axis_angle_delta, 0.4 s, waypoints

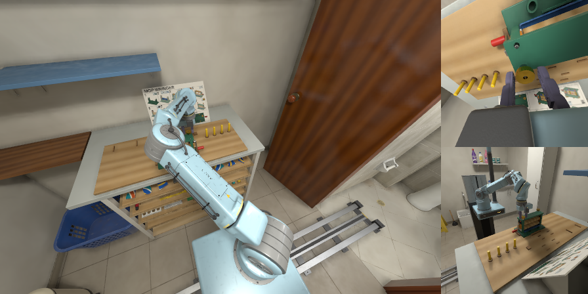R 675 84 1018, 0 -1 -100, 10 99 -1, 35. Base. Camera 16 156 1545, 65 -25 -72, -35 -94 0

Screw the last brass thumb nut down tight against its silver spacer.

position: 1.4 0.5 -0.2; rotation: 0.00 0.01 1.00 54.2; gripper: 3.5
base: 0.0 0.0 0.0
